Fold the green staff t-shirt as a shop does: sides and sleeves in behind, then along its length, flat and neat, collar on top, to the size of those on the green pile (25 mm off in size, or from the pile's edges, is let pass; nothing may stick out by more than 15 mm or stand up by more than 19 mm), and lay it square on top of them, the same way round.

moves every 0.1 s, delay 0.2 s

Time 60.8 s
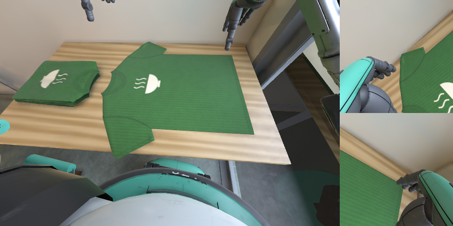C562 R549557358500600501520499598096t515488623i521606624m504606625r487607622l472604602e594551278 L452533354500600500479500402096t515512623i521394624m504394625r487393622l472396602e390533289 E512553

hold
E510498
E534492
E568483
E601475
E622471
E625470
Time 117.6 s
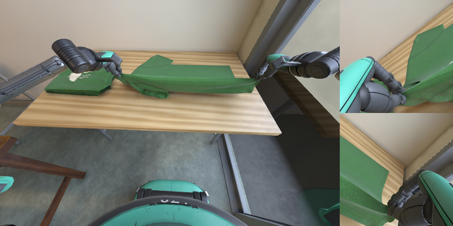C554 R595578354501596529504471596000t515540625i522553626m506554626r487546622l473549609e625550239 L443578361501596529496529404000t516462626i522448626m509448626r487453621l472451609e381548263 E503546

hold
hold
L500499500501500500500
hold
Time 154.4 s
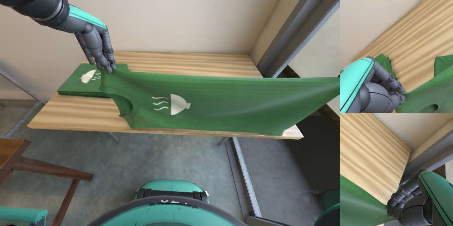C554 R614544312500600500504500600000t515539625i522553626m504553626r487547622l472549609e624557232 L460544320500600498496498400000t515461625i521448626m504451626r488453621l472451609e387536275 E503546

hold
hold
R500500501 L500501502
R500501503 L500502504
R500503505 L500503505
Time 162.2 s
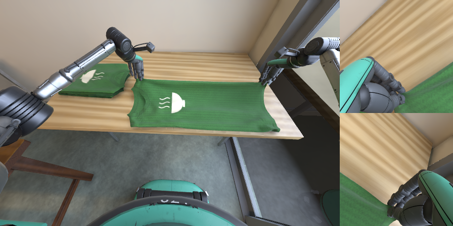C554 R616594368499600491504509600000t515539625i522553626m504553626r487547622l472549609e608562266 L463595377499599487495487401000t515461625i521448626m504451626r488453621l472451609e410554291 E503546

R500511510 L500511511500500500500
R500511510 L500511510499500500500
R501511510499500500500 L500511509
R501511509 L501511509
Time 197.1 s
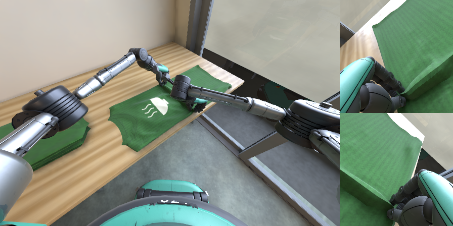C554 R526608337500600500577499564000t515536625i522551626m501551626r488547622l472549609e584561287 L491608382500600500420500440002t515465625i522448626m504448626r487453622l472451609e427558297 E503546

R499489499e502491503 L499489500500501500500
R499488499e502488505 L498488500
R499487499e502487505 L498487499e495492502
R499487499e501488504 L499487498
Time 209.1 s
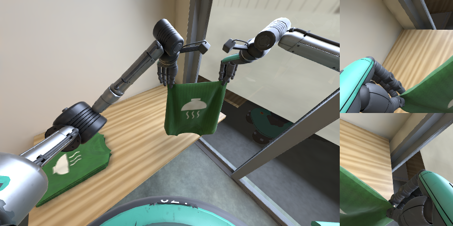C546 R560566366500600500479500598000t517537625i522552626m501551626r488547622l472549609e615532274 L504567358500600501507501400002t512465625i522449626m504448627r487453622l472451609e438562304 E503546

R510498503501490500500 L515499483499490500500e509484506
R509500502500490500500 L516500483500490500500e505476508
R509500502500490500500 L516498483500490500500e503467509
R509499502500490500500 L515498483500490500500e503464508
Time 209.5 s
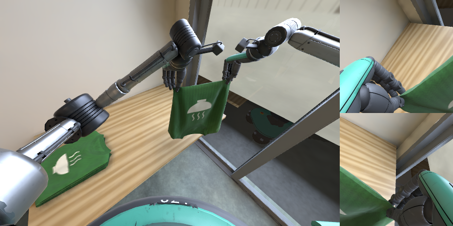C546 R565566367500600501465499594000t517537625i522552626m501551625r488547622l472549609e616532273 L510567351500600500521500402002t512465625i522449626m503448627r487453622l472451609e441555306 E503546

R509499501500490500500 L516499483499491500500e507466506
R509499500500490500500 L517499483499491500500e511469504
R508500500500490500500 L517498484500491499500e515469503
R508500500500490500500 L517498484500491499500e515473501
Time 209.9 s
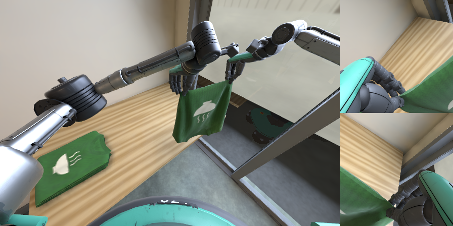C546 R568566368500600501452500588000t517537625i522552626m501551625r488547622l472549609e616533272 L517567344499600500534501406002t511465625i522449626m503447627r487453622l472451609e445541309 E503546

R507500499500490500500 L516500485500491500500e518475500
R507497499500491500500e500500500 L516498485500492500500e519476499
R506501499500492500500 L516500485499492500500e521483497
R506496499500492500500 L516495486500492499500e520481496
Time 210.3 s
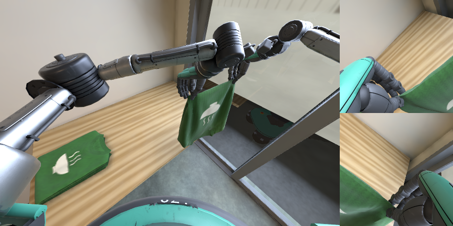C546 R572564368500600501440499580000t517537625i522552626m501551625r488547622l472549609e616533273 L523566338499600501546501411001t511465625i522450626m503447627r487453622l472451609e452529309 E503546

R506501498500492500500 L515501485500493500500e520483495
R505502498500492500500 L515501486500493500500e518489495
R505498499500492500500 L515498488500493500500e519488494
R504498498499493500500 L514498488499494500500e517489494
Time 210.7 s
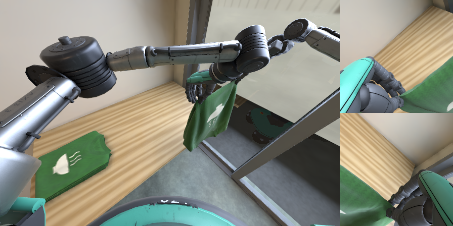C546 R574565368500600501432499573000t518537625i522552626m501550625r488547622l472549609e616534273 L530567332499600501555501417001t510465625i522450625m503447627r487453622l472451609e460523307 E503546

R504501497499493500500 L513501488499494500500e518490493
R504499498500494500500 L513499489500494500500e517492493
R504499498500494500500 L512499490500495500500e516492493
R504498498500495500500 L511498490500496499500e514493494
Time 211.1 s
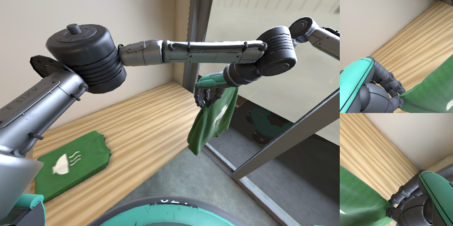C546 R576566367500600500424500565000t518537625i522552626m501550625r488547622l472549609e615534274 L535567327499600500563501422001t510465624i522450625m503447627r487453622l472451609e467520304 E503546

R503499498500495500500 L510499491500496499500e513494494
R502500498500495500500 L509500492500496500500e512496494
R502500498500496500500 L508500493500496500500e511496494
L505499496
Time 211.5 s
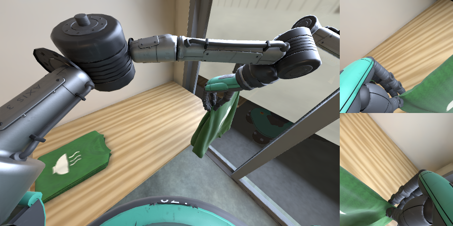C546 R578566366500600501420500560000t518538625i522553626m502549625r488547622l472549609e615534274 L540567324500600500568500426001t510465624i522450625m503447627r487453622l472451609e473517302 E503546

R501500499500499500500
hold
R499499500
hold
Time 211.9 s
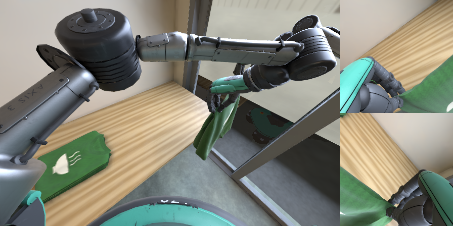C546 R578566366500600500418500557000t518538625i522553626m502549625r488547622l472549609e615534274 L542567322499600500570501428001t510465624i522450625m503447627r487453622l472451609e475516301 E503546

hold
hold
hold
hold
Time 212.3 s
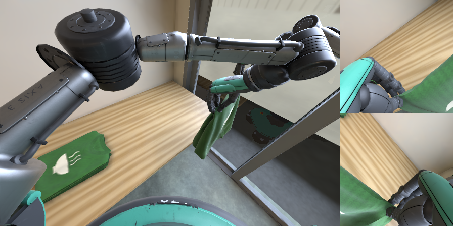C546 R578566366500600500418500557000t518538625i522553626m502549625r488547622l472549609e615534274 L542567322500600500570500428001t510465624i522450625m503447627r487453622l472451609e475517301 E503546

hold
hold
hold
hold
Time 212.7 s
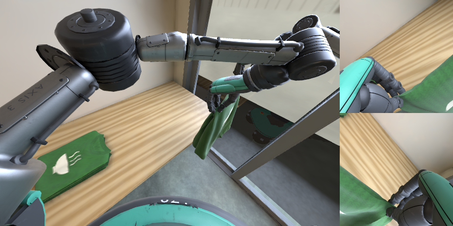C546 R578566366500600500418500557000t518538625i522553626m502549625r488547622l472549609e615534274 L542567322500600500570500428001t510465624i522450625m503447627r487453622l472451609e475517301 E503546

hold
hold
hold
hold
hold
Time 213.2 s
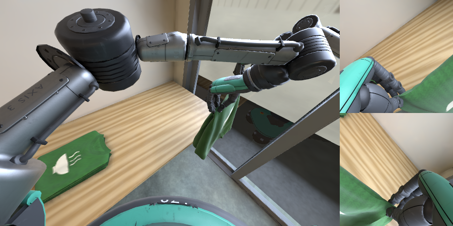C546 R578566366500600500418500557000t518538625i522553626m502549625r488547622l472549609e615534274 L542567322500600500570500428001t510465624i522450625m503447627r487453622l472451609e475517301 E503546

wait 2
B500499503
B502498511
B504495523
B507493536
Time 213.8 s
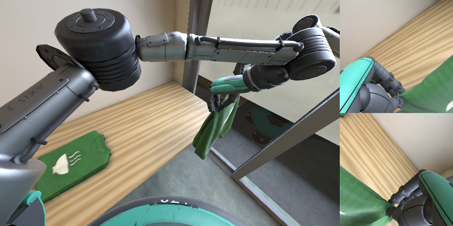C546 R578565366500600500418500557000t518538625i522553626m502549625r488547622l472549609e615534275 L542567322500600500570500428001t510465624i522450625m503447627r487453622l472451609e475517301 E503546

B509491548
B511490558
B513488566
B514487573
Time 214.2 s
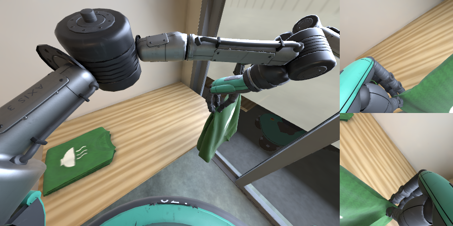C546 R578565366500600501418500557000t518538625i522553626m502548625r488547622l472549609e614534278 L542567322500600500570501428001t509464624i522450625m503446627r487453622l472451609e474517301 E503546

B515486579
B515485582
B515485582
B515486581
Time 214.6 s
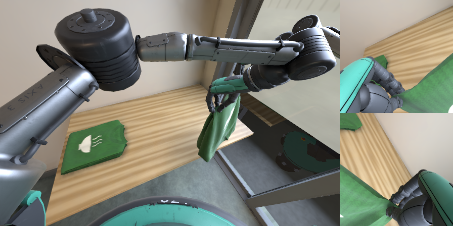C546 R578566366500600500418500557000t518538625i522553627m502548624r488547622l472549609e614534279 L542567322500600500570500428001t508464624i521451625m503446627r487453622l472451609e473517301 E503546

Ri495471485 B515486577
B514487572
B512488564
Lt513456476 B510490555
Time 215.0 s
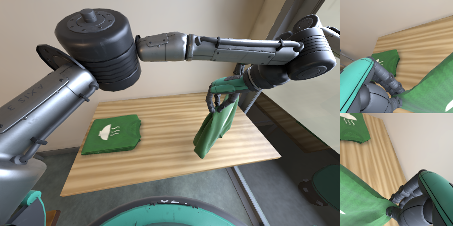C546 R578566366500600500418500557000t519539625i522553627m502548624r488547622l472549609e614534278 L542567322500600500570500428000t508464624i521451625m503446628r487453622l472451609e474517301 E503546

B508492544
B506494532
B503497519
B501499508
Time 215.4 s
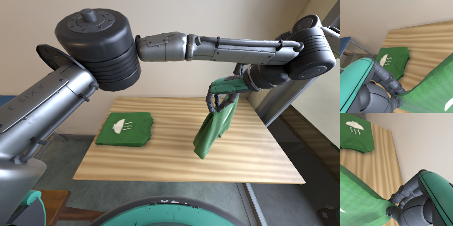C546 R578566366500600500418500557000t519539625i522554627m502547624r488547622l472549609e614534275 L542567322500600500570500428000t507463624i521451625m503445628r487453622l472451609e474517301 E503546

hold
B501499502
B501499504
B501498506
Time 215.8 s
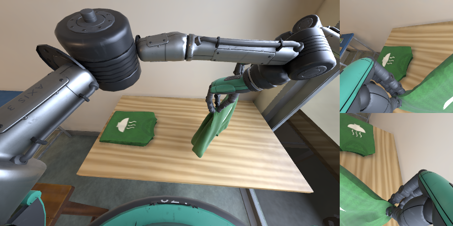C546 R578565366500600500418500557000t519539625i522554627m502547624r488547622l472549609e615534275 L542567322500600500570500428000t507463624i521451625m503445628r487453622l472451609e475517301 E503546

B501499507
B502498509
B502498510
B502498512
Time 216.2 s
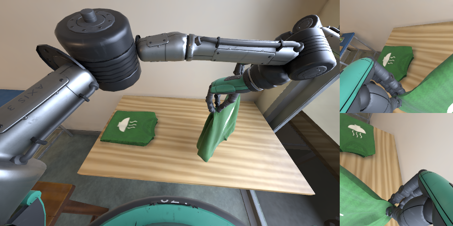C546 R578566366500600500418500557000t519539625i522554627m502547624r488547622l472549609e614534275 L542567322499600500570500428000t507463624i521451625m503445628r487453622l472451609e474517301 E503546

B502498513
B502497514
B503497515
B503497516
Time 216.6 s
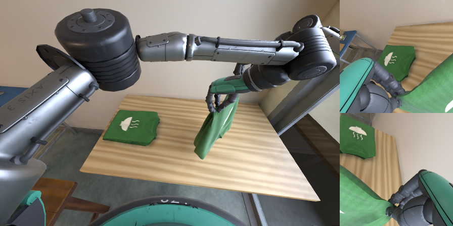C546 R578565366500600500418500557000t519539625i522554627m502547624r488547622l472549609e615534275 L542567322500600500570500428000t507463624i521451625m503445628r487453622l472451609e475517301 E503546

B503497517
B503496517
B503497518
B503497518
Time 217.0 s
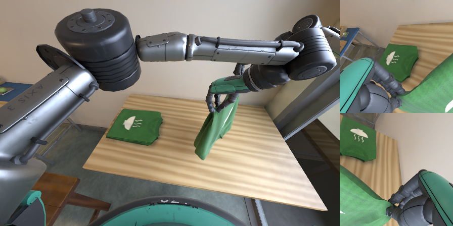C546 R578566366500600500418500557000t519539625i522554627m502547624r488547622l472549609e615534275 L542567322500600500570500428000t507463624i521452625m503445628r487453622l472451609e474517301 E503546

B503497519
B504496519
B504496519
B503496518
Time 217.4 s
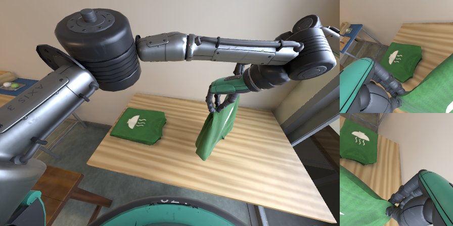C546 R578565366500600500418500557000t519539625i522554627m502547624r488547622l472549609e615534276 L542567322500600500570500428000t507463624i521452625m503445628r487453622l472451609e474517301 E503546

B503497518
B503497518
B503497518
B503496517
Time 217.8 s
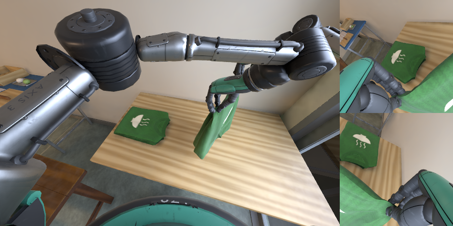C546 R578566366500600500418500557000t519539625i522554627m502547624r488547622l472549609e614534275 L542567322499600500570500428000t507463624i521452625m503445628r487453622l472451609e474517301 E503546

B503497516
B503497514
B502498513
B502498512
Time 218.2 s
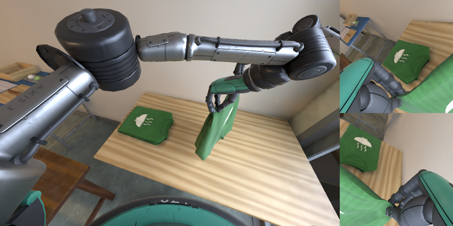C546 R578566366500600500418500557000t519539625i522554627m502547624r488547622l472549609e615534275 L542567322500600500570500428000t507463624i521452625m503445628r487453622l472451609e474517301 E503546

B502498511
B502498510
B502498508
B501499507
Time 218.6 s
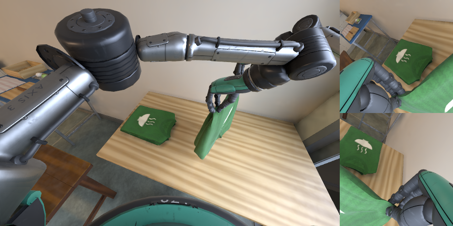C546 R578565366500600500418500557000t519539625i522554627m502547624r488547622l472549609e615534275 L542567322500600500570500428000t507463624i521452625m503445628r487453622l472451609e475517301 E503546

B501499505
B500499504
hold
hold
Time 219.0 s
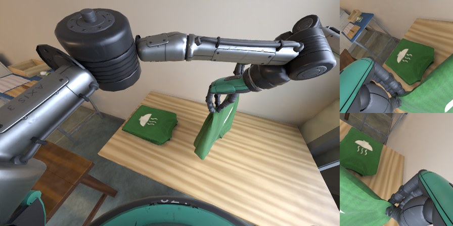C546 R578566366500600500418500557000t519539625i522554627m502547624r488547622l472549609e615534274 L542567322500600500570500428000t507463624i521452625m503445628r487453622l472451609e475517301 E503546

hold
hold
hold
hold
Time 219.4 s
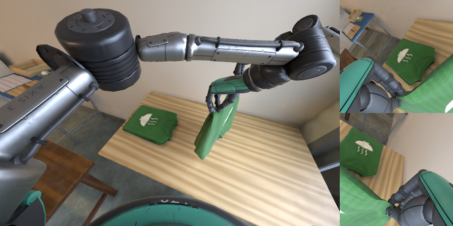C546 R578565366500600500418500557000t519539625i522554627m502547624r488547622l472549609e615534275 L542567322500600500570500428000t507463624i521452625m503445628r487453622l472451609e475517301 E503546

hold
hold
hold
hold
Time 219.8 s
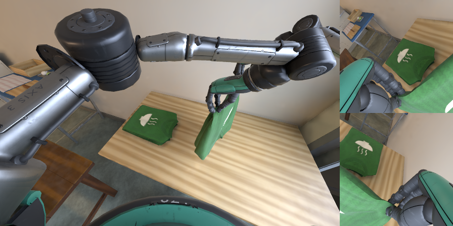C546 R578566366500600500418500557000t519539625i522554627m502547624r488547622l472549609e615534274 L542567322500600500570500428000t507463624i521452625m503445628r487453622l472451609e475517301 E503546

hold
hold
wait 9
B499502506
B496506520
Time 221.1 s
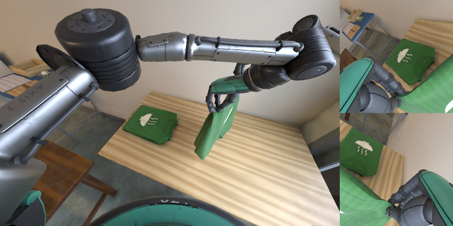C546 R578566366500600500418500557000t519539625i522554627m502547624r488547622l472549609e615534274 L542567322500600500570500428000t507463624i521452625m503445628r487453622l472451609e475517301 E503546

B493511539
B490515554
B489516560
B490516556
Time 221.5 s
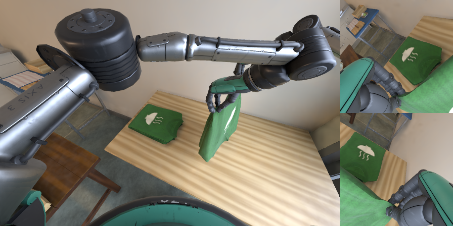C546 R578566366499600500418499557000t519539625i522554627m502547624r488547622l472549609e613534274 L542567322499600500570501428000t506463624i521452625m503445628r487453622l472451609e474517301 E503546

Lm502518490 B493512544
B496507525
hold
hold
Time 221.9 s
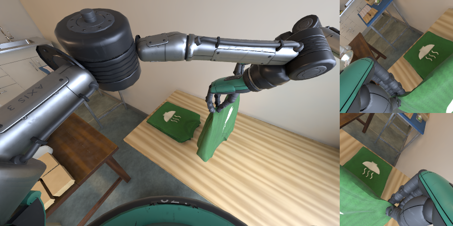C546 R578565366501600500418500557000t519539625i522554627m502547624r488547622l472549609e616534275 L542566322500600500570500428000t506463623i521452625m501445628r487453622l472451609e476517301 E503546

hold
hold
hold
hold
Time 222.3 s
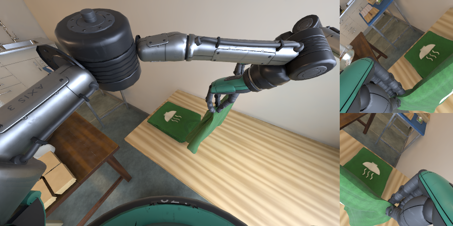C546 R578566366500600500418500557000t519539625i522554627m502547624r488547622l472549609e614534274 L542567322499600500570501428000t505463623i521452625m501445628r487453622l472451609e474517301 E503546

hold
hold
hold
hold
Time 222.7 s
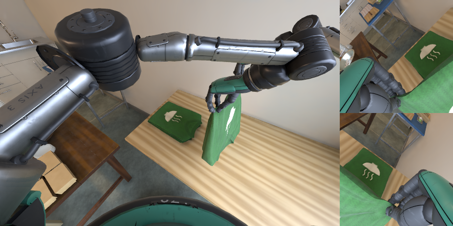C546 R578565366500600500418500557000t519539625i522554627m502547624r488547622l472549609e615534275 L542567322500600500570500428000t505463623i521452625m501445628r487453622l472451609e475517301 E503546

hold
hold
hold
hold
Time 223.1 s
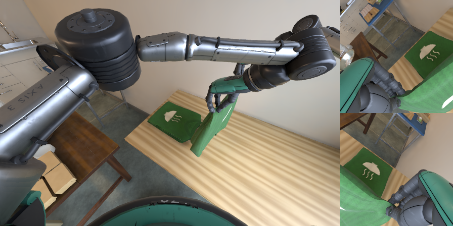C546 R578566366500600500418500557000t519539625i522554627m502547624r488547622l472549609e615534274 L542567322500600500570500428000t505463623i521452625m501445628r487453622l472451609e475517301 E503546

hold
hold
hold
hold
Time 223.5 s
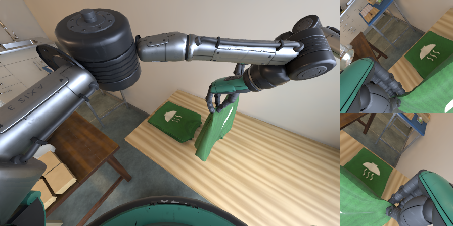C546 R578566366500600500418500557000t519539625i522554627m502547624r488547622l472549609e615534274 L542567322500600500570500428000t505463623i521452625m501445628r487453622l472451609e475517301 E503546

hold
hold
hold
hold
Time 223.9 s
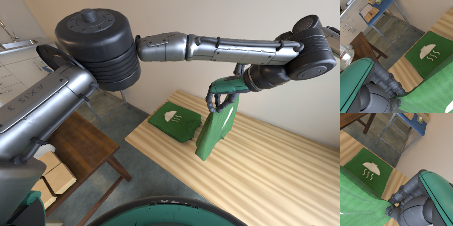C546 R578566366500600500418500557000t519539625i522554627m502547624r488547622l472549609e615534274 L542567322500600500570500428000t505463623i521452625m501445628r487453622l472451609e475517301 E503546

hold
hold
hold
hold
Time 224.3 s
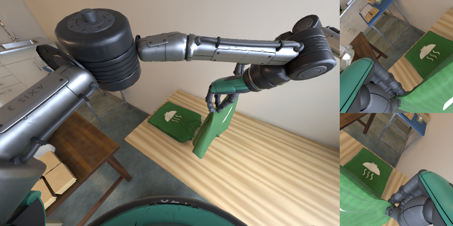C546 R578566366500600500418500557000t519539625i522554627m502547624r488547622l472549609e615534274 L542567322500600500570500428000t505463623i521452625m501445628r487453622l472451609e475517301 E503546

hold
hold
hold
hold
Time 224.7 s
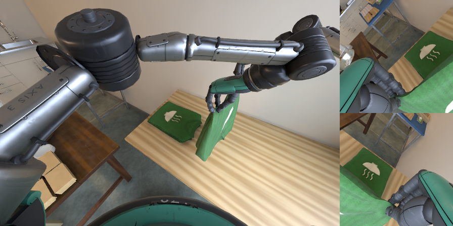C546 R578566366500600500418500557000t519539625i522554627m502547624r488547622l472549609e615534274 L542567322500600500570500428000t505463623i521452625m501445628r487453622l472451609e475517301 E503546

hold
hold
hold
hold
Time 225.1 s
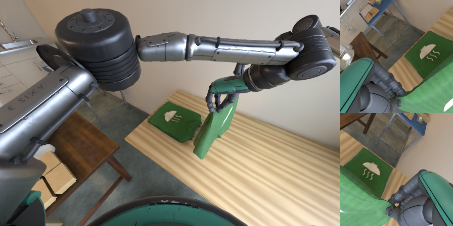C546 R578566366500600500418500557000t519539625i522554627m502547624r488547622l472549609e615534274 L542567322500600500570500428000t505463623i521452625m501445628r487453622l472451609e475517301 E503546

hold
hold
hold
hold
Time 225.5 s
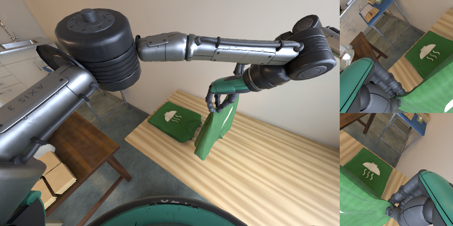C546 R578566366500600500418500557000t519539625i522554627m502547624r488547622l472549609e615534274 L542567322500600500570500428000t505463623i521452625m501445628r487453622l472451609e475517301 E503546

hold
hold
hold
hold
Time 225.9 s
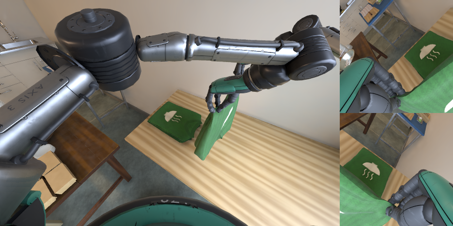C546 R578566366500600500418500557000t519539625i522554627m502547624r488547622l472549609e615534274 L542567322500600500570500428000t505463623i521452625m501445628r487453622l472451609e475517301 E503546

hold
R501500502 L502500502500499499500
R503500505500499500500 L504500504499499497500e500497499
R504500507 L505500505499499496500e500493498
R504500507500498500500 L505499506499499496500e500493498
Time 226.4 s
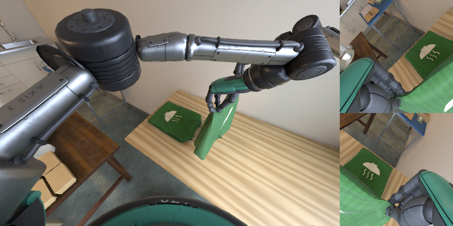C546 R579566367500600500418500557000t519539625i522554627m502547624r488547622l472549609e614534275 L542567323501600500570500429000t505463623i521452625m501445628r487453622l472451609e475516301 E503546

R504500507 L505500506499498496500e501498499
R504500508 L506500507499498495500
R504501509501499500500 L506501507499498495500
R504502509501498500500 L506501508499498495500
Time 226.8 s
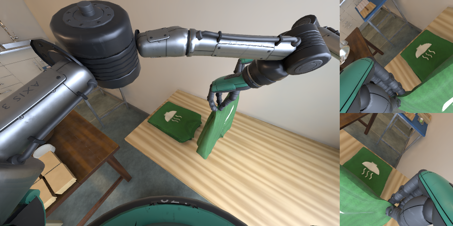C546 R580566370500600500417500555000t519539625i522554627m502547624r488547622l472549609e612534278 L545567325506600498571494430000t505463623i521452625m501445628r487453622l472451609e475515300 E503546

R504502509 L505502507499498496500
R504502509500498500500 L505502507499498496500
R503503509501498500500 L505503507499498497500
R502504509 L505504507499498497500
